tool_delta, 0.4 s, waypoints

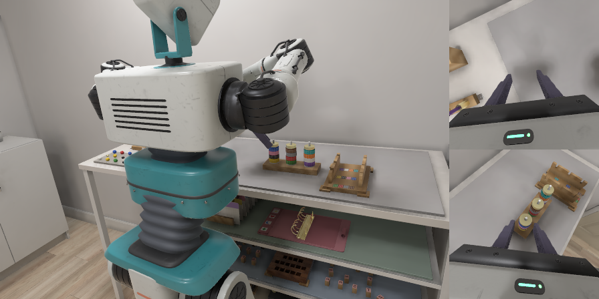R 126 365 1083, 58 81 0, 2 -1 -100, 51. L -87 378 1289, 18 97 19, 75 0 -66, 68. Base. Camera 476, -3 33 94, 100 9 0

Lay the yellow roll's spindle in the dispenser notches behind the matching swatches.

R492499507498501504500 L500500500 B500500500
